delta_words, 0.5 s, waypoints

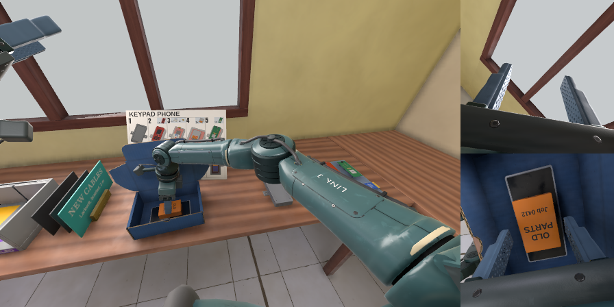R -219 475 372, -18 98 -4, -25 -1 97, 66. L -295 -1 308, 27 -27 93, -88 33 35, 63. Base. Head -14 35. Camera 543, 0 58 81, 100 0 0

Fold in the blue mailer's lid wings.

R right 23 up 37 tipleft 3 close 44 L left 18 down 50 away 18 tipnear 16 ccw 9 tipright 13 close 40 B500500500
